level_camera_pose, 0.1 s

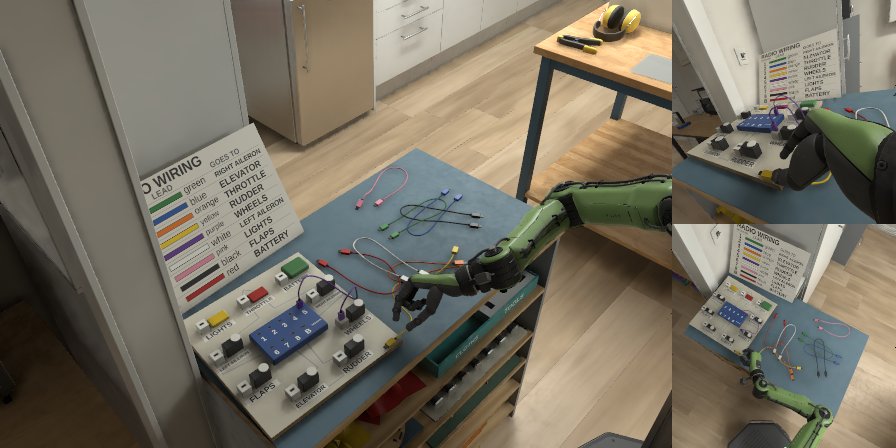R 98 1003 843, -56 64 -52, -75 -13 65, 8, tips 15 30 125, 15 63 125, 7 44 75, -10 40 66. Base. Camera 1941, -3 66 75, 100 4 0
R524751461444564448425487565008t500500500i500500500m500500500r500500500 B500500500

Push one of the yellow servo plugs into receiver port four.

R525753461443564448425487565009
